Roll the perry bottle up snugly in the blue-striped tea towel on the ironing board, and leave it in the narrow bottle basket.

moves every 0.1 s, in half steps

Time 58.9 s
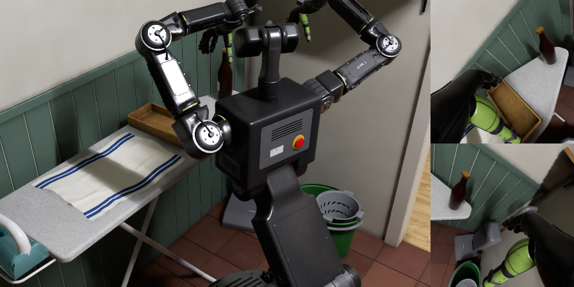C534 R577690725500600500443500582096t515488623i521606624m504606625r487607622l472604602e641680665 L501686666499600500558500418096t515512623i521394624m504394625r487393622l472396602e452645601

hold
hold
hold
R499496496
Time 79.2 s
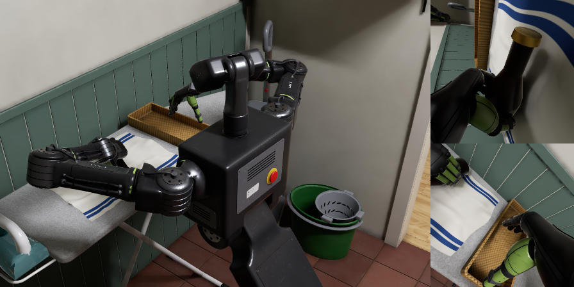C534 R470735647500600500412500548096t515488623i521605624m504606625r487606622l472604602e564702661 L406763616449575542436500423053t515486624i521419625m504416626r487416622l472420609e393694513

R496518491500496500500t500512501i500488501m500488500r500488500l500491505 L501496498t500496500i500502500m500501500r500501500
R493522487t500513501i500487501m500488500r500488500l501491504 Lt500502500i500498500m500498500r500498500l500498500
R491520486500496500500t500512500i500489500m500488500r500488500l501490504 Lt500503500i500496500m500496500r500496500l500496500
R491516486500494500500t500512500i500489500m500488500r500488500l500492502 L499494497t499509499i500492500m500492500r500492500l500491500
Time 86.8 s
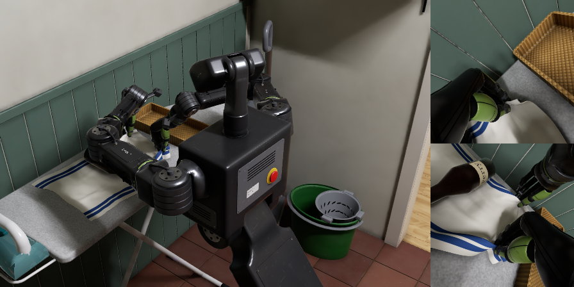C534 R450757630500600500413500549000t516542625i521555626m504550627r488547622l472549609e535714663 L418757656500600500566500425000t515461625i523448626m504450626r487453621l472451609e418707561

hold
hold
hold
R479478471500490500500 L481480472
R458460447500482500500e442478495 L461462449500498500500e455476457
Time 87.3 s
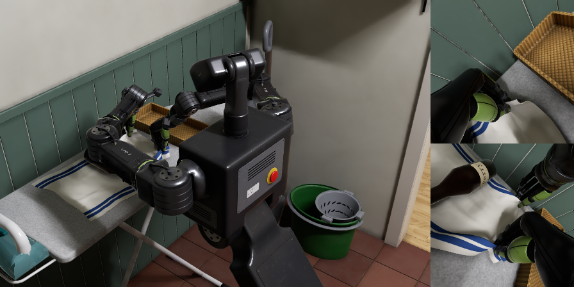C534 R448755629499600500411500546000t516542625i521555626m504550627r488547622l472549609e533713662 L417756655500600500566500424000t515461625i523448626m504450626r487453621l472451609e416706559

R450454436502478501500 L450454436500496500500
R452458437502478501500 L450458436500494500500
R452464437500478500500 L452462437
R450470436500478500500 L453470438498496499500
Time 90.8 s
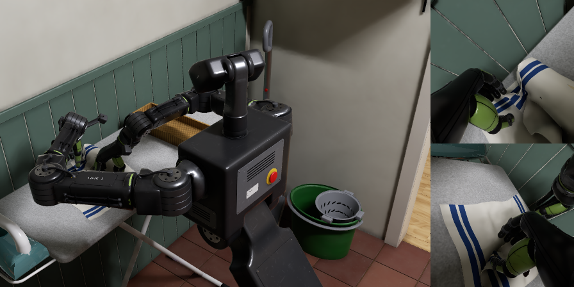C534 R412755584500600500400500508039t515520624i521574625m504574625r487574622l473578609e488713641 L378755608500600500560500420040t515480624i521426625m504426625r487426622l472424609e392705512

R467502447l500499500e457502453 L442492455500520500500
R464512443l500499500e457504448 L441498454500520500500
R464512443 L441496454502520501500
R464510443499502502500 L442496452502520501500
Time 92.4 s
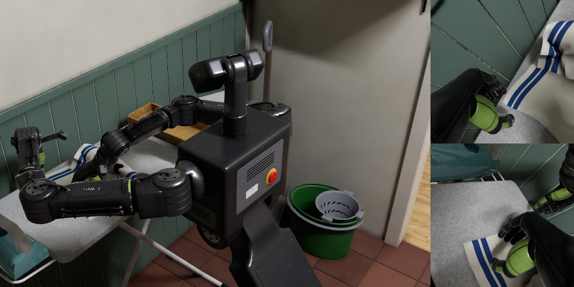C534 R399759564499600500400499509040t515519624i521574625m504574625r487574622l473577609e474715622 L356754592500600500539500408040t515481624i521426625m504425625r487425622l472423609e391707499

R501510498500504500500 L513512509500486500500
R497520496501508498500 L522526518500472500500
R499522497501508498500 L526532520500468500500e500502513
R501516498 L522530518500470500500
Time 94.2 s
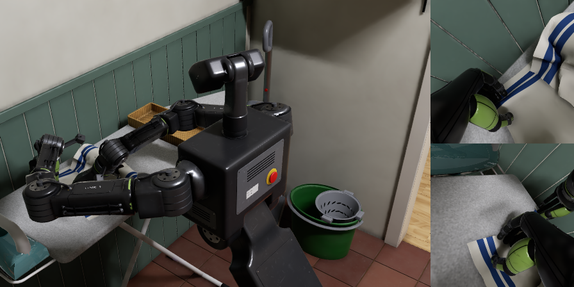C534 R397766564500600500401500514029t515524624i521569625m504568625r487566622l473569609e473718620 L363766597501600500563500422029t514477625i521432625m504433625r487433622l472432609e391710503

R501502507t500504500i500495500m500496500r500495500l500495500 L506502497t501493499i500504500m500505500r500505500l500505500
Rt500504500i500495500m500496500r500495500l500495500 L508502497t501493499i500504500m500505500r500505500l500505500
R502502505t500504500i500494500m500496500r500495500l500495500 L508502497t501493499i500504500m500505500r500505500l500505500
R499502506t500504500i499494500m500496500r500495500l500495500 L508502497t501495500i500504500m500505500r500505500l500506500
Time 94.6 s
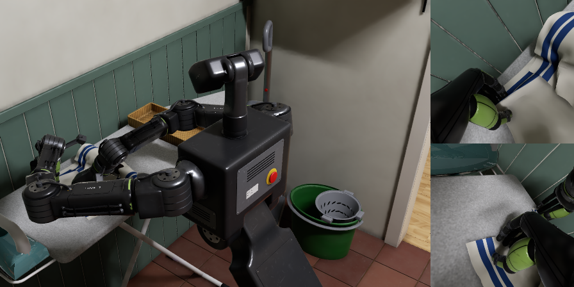C534 R397766565500600500401499513020t515529624i522565626m504563625r487560622l473563609e473718620 L364766596500600500563500422018t514471624i521437625m504438625r487440622l472438609e391710502

R501502507t500504500i499493499m500496500r500495500l500495500 L508502497t501496500i500504500m500505500r500505500l500506500
R501502507t500505500i499493499m500496500r500495500l500495500 L508502497t501495500i500505500m500505500r500505500l500506500
R501502507t500505500i500494500m500495500r500494500l500495500 L508502497t501495500i500505500m500505500r500506500l500506500
R500502504t500505500i500495500m500495500r500494500l500495500 L509502496t501495500i500505500m500505500r500506500l501506500
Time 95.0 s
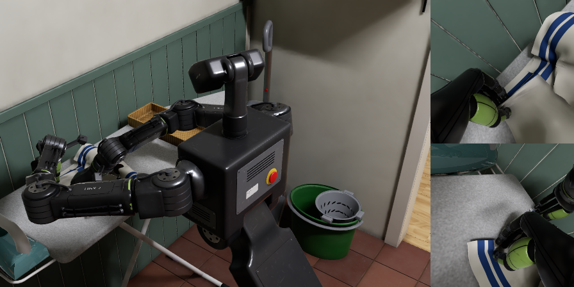C534 R396766566500600500401500513009t516534625i521558626m504558625r487554622l473556609e474718620 L365766596500600500563500422008t514466625i521442625m504444626r487446622l472445609e391710501

R500502504t499505500i500494500m500495500r500494500l500495500 L508502497t501494500i500505500m500505500r500506500l501506500
Rt499505500i500494500m500495500r500495500l500495500 Lt501494500i500505500m500505500r500505500
R504502505t500506500i500494499m500495500l500496500 L505502498t501494500i500505500m500506500
Rt500506500i500493498m500495500 L504502500t501492499i500506499
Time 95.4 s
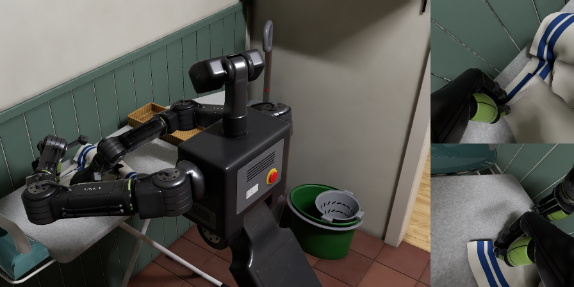C534 R395766566500600500401500514000t515540625i521552626m504551625r487547622l473550609e474718620 L365766595500600501563500422000t514462625i521447626m504449626r487452622l473451610e391710500

Rt500506500m500495500 Lt501491499i500507498m500502499
Rt500506499 Lt501491497i500505498m500503498
R505500503t500506498m500499499 L504502500t502486496i499507498m501505498
R506490505t501511495i499493497m500498498 L507492504t502482493i498510496m501507497
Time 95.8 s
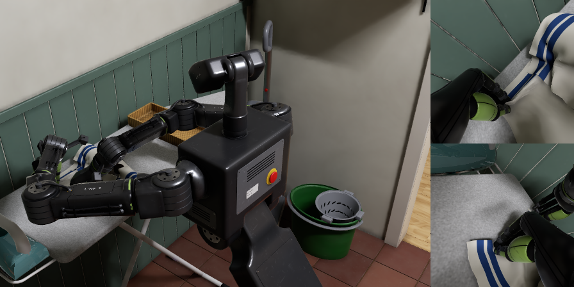C534 R396766566500600500401500514000t515542625i522551626m504548626r487547622l473549609e474718620 L365766596500600500563500422000t514462626i522448626m504449626r487453622l473451609e391710501

R507478508t501515494i498490497m500497498 L509478505
R510470507 L510468507
R511468505t502514495 L510466507
R509468505 L510468507
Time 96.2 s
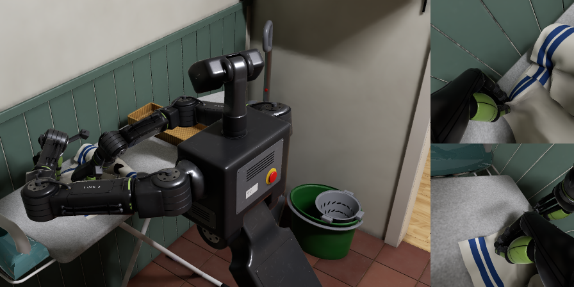C534 R397761568500600500401500514000t514543624i521551626m504548625r487547622l473549609e474715622 L367761597500600500563500422000t514462625i521448626m504450626r487453622l473451609e391708501

R508472506t501504499i500497499m500501500r500504500l500501500 L508470506
R506482505l500504500 L507480504
Rt501504499 L504492502
Rt501503499i500498499m500501499
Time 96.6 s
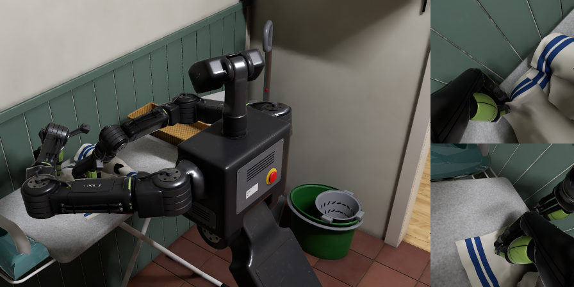C534 R398757569500600500401500514000t514543625i521552626m504549625r487550622l473552609e475714623 L367757598500600500563500422000t514462625i521448626m504450626r487453622l473451609e391706502

Rt501502499
Rt501503499
Rt501504499i499496499m500499500
Rt501505498
R504498502t501504499
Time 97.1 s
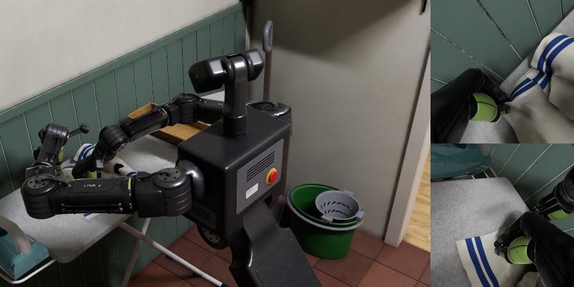C534 R398757569500600500401500514000t515543624i521552626m504550625r487551622l473553609e475714623 L367757598500600500563500422000t514462625i521448626m504450626r487453622l473451609e391706502

Rt500503499i500497499
hold
Rt501503499i500498499m501500500
hold
R504496500
Rt500504499i500497499
Rm499500500
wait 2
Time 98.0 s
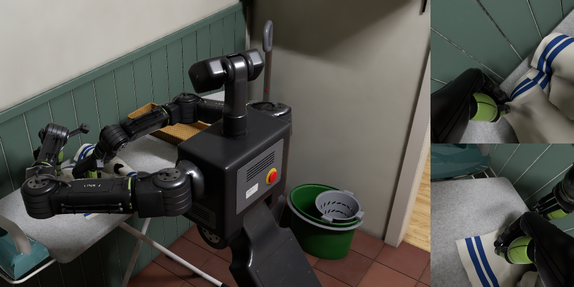C534 R398757569500600500401500514000t514543625i522552626m504550625r487551622l473553609e475714624 L367757598500600500563500422000t514462625i521448626m504450626r487453622l473451609e391706502

Rt500503499
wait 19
Ri500498499
hold
hold
Rt500503498i499497499
hold
hold
Rt501504499m500499500
hold
hold
R504502497t500503499i500498500m500501500r500501500l499501500
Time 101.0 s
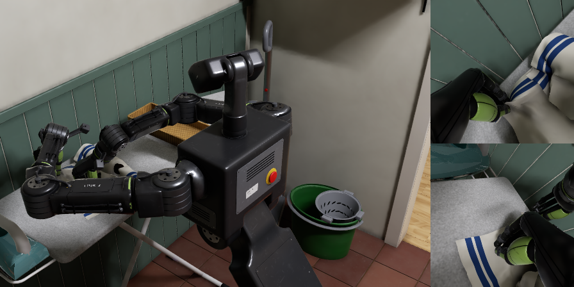C534 R398757569500600500401500514000t514543624i521552626m504550625r487551622l473553609e475714624 L367757598500600500563500422000t514462625i521448626m504450626r487453622l473451609e391706502

R503504495t500494501i500507501m500509501r500509501l498508501
R504504493t500481501i501516501m500515501r500514500l499516501
R504504493t500476500i500521499m500523501r500517500l500518500
R504504493m500516499r501511499e499500497
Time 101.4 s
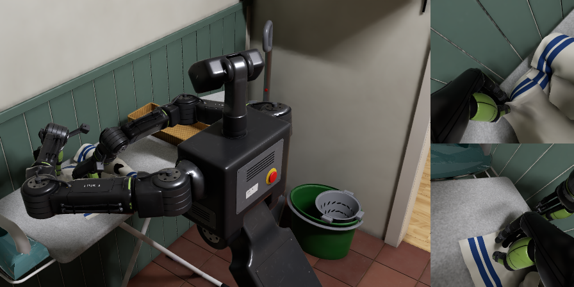C534 R398758568500600500401500514022t514528625i522565627m504565626r487564622l471568610e474714623 L367757598500600500563500422000t514462625i521448626m504450626r487453622l473451609e391706502

R504504493t500491499m500510499r500510499l501509499e499500497
R504504493499500502500t501498500i499503499r500507500e497498496
R504504493e496504494
R503504495r500502500e498508495
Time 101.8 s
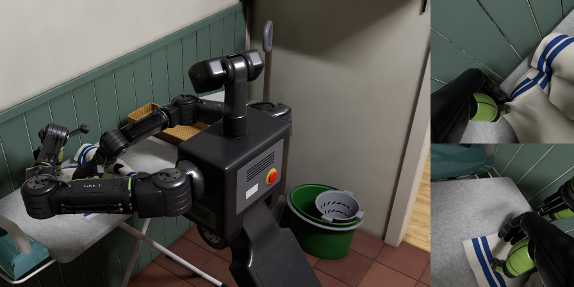C534 R398760566500600500401500514040t515519624i521574625m503575625r488574622l473577609e474714622 L367757598500600500563500422000t514462625i521448626m504450626r487453622l473451609e391707502

R504504493e498506495
R504504493e496500494
R504504493e496500494
Re496502494
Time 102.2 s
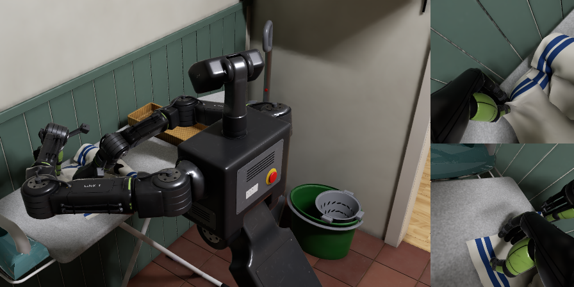C534 R398761565500600500401500514040t515519624i521575625m503575625r488575622l473577609e474715621 L367757598500600500563500422000t514462625i521448626m504450626r487453622l473451609e391707502

hold
hold
hold
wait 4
R503508499
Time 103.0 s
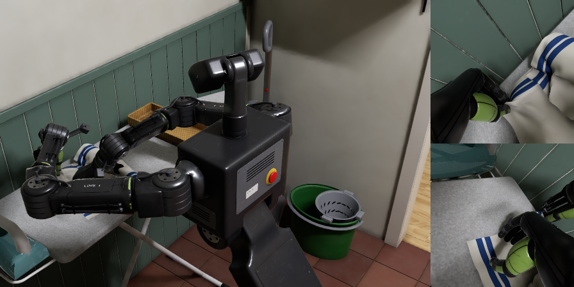C534 R398762565500600500401500514040t515519624i521575625m503575625r488575622l473577609e474715621 L367757598500600500563500422000t514462625i521448626m504450626r487453622l473451609e391706502

R503520499499502502500
R503524499
R504522502501500503500
R504512502
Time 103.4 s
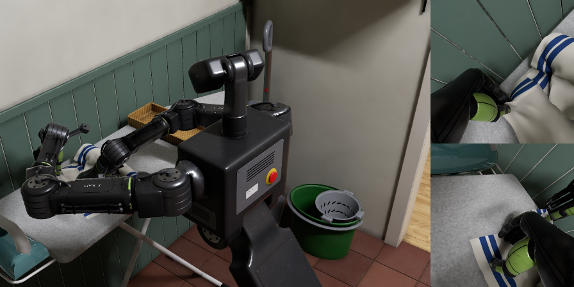C534 R398766565498600500401498514040t515519624i521574625m503574625r488575622l473577609e474718621 L367757598500600500563500422000t514462625i521448626m504450626r487453622l473451609e391706502

hold
Rm501500500
Rt499500500
hold
Rt499505500i500496500m500495500r500495500l500495500
R501506503
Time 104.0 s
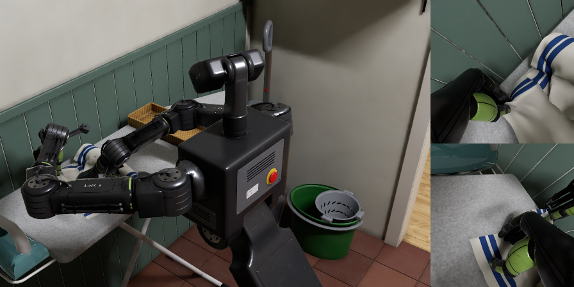C534 R398766565498600500401498514040t516519624i521574625m504574625r488574622l473576609e474718621 L367757598500600500563500422000t514462625i521448626m504450626r487453622l473451609e391707502

R501504503i500496500r500495500l500495500
R500504504t500501500i500496500m500495500r500495500l500495500
R499504506i500496500m500495500r500495500l500495500
R499504506i500496500m500495500r500495500l500495500
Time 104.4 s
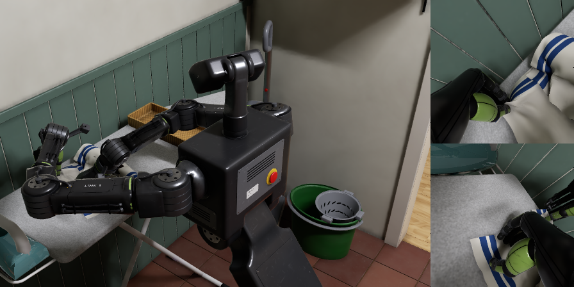C534 R398766565499600500401499514035t516518625i521569625m504568625r488567622l473569609e474718621 L367757598500600500563500422000t514462625i521448626m504450626r487453622l473451609e391707502

R499504506i500496500m500495500r500495500l500495500
R499504506i500496500m500495500r500495500l500495500
R499504506i500496500m500495500r500495500l500495500
R499504506i500496500m500495500r500495500l500495500
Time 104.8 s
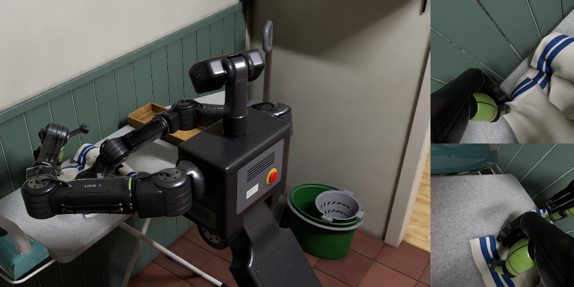C534 R397766565499600500401499514031t517517625i521564625m504562625r488561622l473562609e474718621 L367757598500600500563500422000t514462625i521448626m504450626r487453622l473451609e391707502

R501504507i500495500m500495500r500495500l500495500
R501504507i500495500m500495500r500495500l500495500
R499504506i500495500m500495500r500495500l500495500
R499504506i500495500m500495500r500495500l500495500
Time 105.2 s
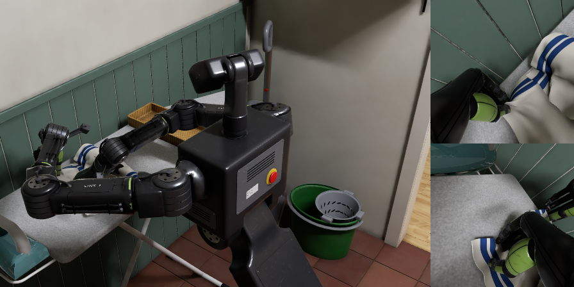C534 R396766566498600500401499514025t517517625i521558625m504556625r488554622l473556609e474718621 L367757598500600500563500422000t514462625i521448626m504450626r487453622l473451609e391707502

R502504505i500495500m500495500r500495500l500495500
Ri500495500m500495500r500495500l500495500
Ri500494500m500495500r500496500l500496500
Ri500494500m500494500
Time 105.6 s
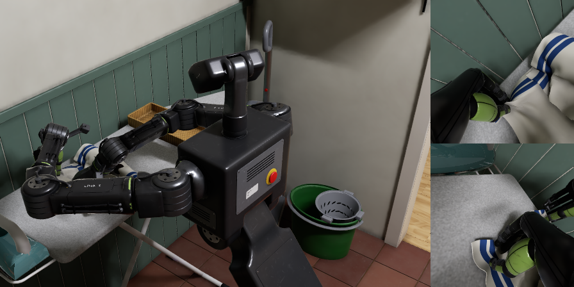C534 R396766567498600500401498514019t516519625i521553626m504551626r487548622l472550610e474718621 L367757598500600500563500422000t514462625i521448626m504450626r487453622l473451609e391707502

R505504503i500493499
Rt500512499i500496499m500498499
R508502502t500517497i499495498m500498498
R509492505t500521496i499493497m500496498
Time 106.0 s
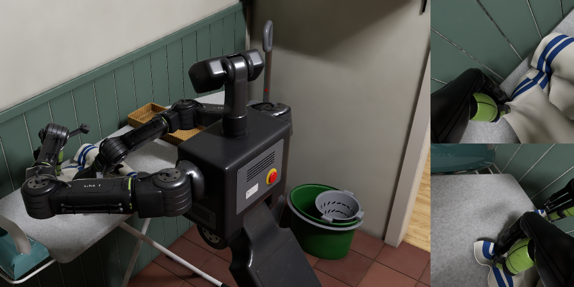C534 R396766567498600500401498514005t516527624i521546624m504548625r487547622l473549609e474718622 L367757598500600500563500422000t514462625i521448626m504450626r487453622l473451609e391707502

R508478506m500495499
R508468506
R510468507i499493497
R508466506t501509498
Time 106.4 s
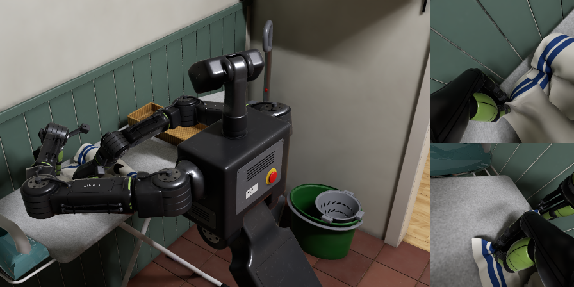C534 R398761569498600500401498514000t515534623i521547624m504544624r487547622l473549609e475716624 L367757598500600500563500422000t514462625i521448626m504450626r487453622l473451609e391706502

R508470506
R507482504
Rt501509497
hold
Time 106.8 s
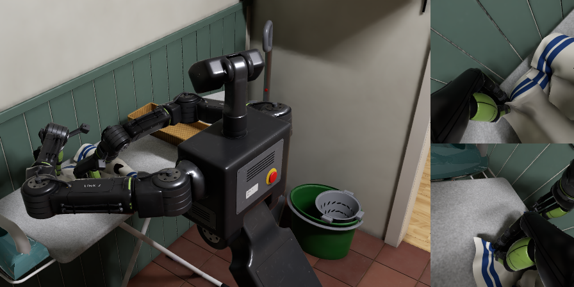C534 R398757569498600500401498514000t515535623i521547625m504544624r487547622l473549609e475714625 L367757598500600500563500422000t514462625i521448626m504450626r487453622l473451609e391706502

hold
hold
hold
hold
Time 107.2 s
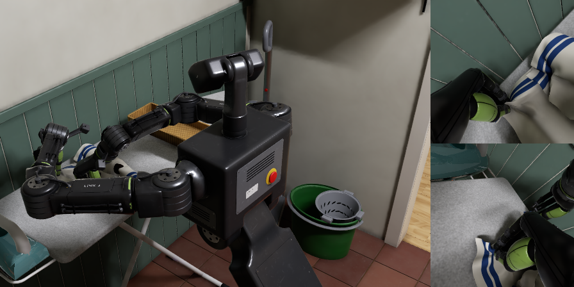C534 R398757569498600500401498514000t515537622i521546624m504544624r487547622l473549609e475714625 L367757598500600500563500422000t514462625i521448626m504450626r487453622l473451609e391706502

hold
hold
hold
Ri500498499m500503499r500504500l500504500
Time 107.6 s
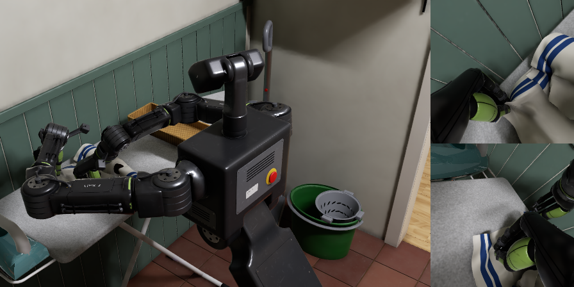C534 R398757569498600500401498514000t514537622i521546624m504544625r487547622l473549609e475714625 L367757598500600500563500422000t514462625i521448626m504450626r487453622l473451609e391706502

hold
R501498498500502500500t501501500i500503501m500508501r500508501l498507501
R500498496t501489502i501514502m499518503r499516501l498514501
R500496496500504500500t500479502i500525501m500526501r500525500l499523500
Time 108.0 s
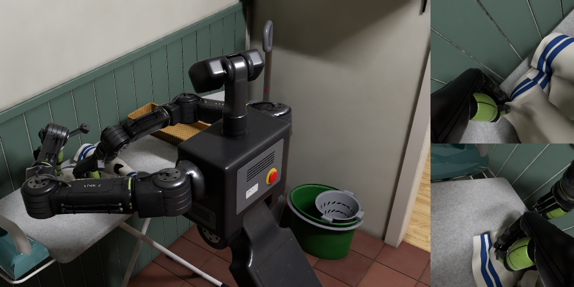C534 R398757569499600500401499515001t515536623i521551625m504554625r487557623l471558610e475714624 L367757598500600500563500422000t514462625i521448626m504450626r487453622l473451609e391706502

R500496496t500479502i500523501m500519500
R500496496500504500500i499519499m501515499r501512499
R500496496500504500500r500505499l501507499
R500496496500504500500
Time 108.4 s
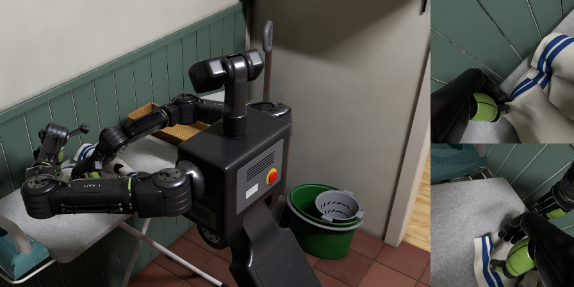C534 R397757568499600500402499518046t515516625i521577625m504577625r488577622l472577610e474714622 L367757598500600500563500422000t514462625i521448626m504450626r487453622l473451609e391706502

R498496495i500501500
R498496495500504500500r500501500e496492494
R500496496
R500496496500504500500
